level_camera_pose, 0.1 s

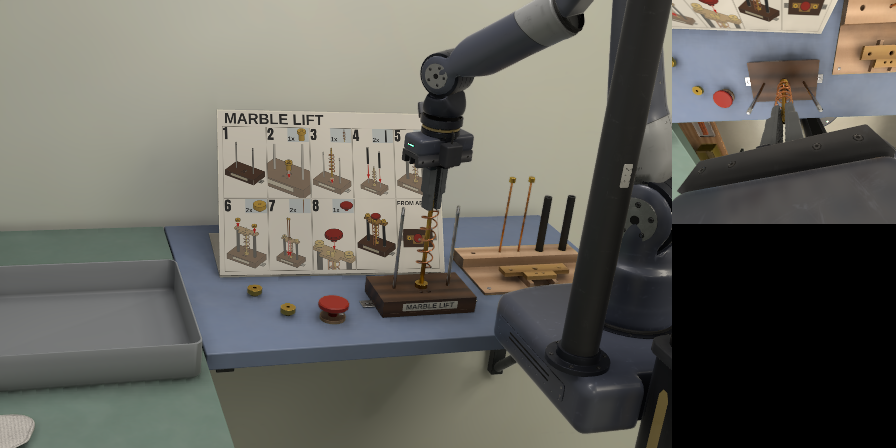R 215 616 1614, 1 100 0, 86 -1 51, 7. Base. Camera 805, 3 38 92, 100 -9 0
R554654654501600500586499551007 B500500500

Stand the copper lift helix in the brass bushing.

R554655654501600500586500551000
